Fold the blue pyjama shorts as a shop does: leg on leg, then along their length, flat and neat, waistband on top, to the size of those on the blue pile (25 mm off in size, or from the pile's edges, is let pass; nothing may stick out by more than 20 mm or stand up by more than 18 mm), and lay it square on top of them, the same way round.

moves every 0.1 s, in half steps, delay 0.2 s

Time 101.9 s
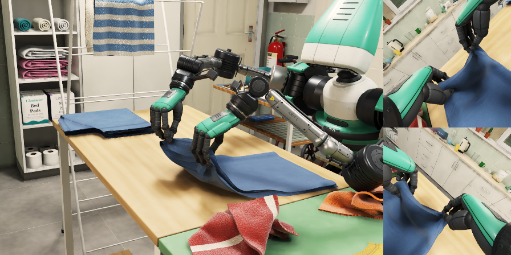C517 R490590531506599485431493427000t519552620i525560627m504552623r488551622l472553609e532553637 L513596503493600506597506525001t523457622i530438627m504442626r487449621l473447609e610594486

R531460518 L522464513500504503500
R530460516500500503500 L522464513501504502500
R527464516500500503500 L519466513503506503500
R525468513 L516470510
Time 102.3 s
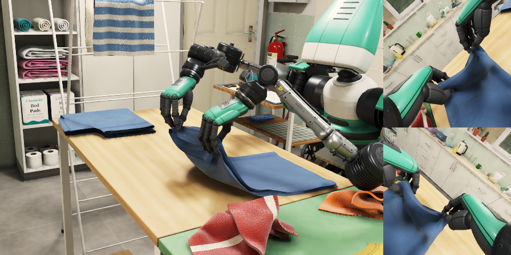C517 R497582534504599485431492428000t519552620i525560627m504552623r488551622l472553609e534549642 L517589505491599506597508522001t523457622i530438627m504442626r487449621l473447609e610592485

R516480510501502502500 L511480506
R508490503
L501498502
hold
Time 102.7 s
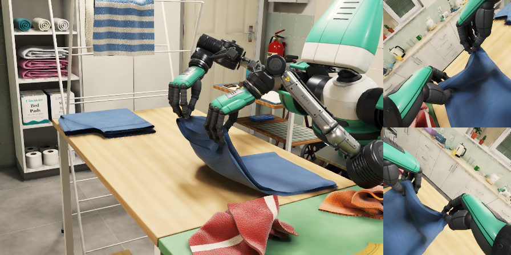C517 R501577537502599485430491429000t519552620i525560627m504552623r488551622l472553609e535547644 L520584507490599507598509520001t523457622i530438627m504442626r487449621l473447609e610591485

hold
L501498502498502501500
hold
R501498502 L500500500500500500500
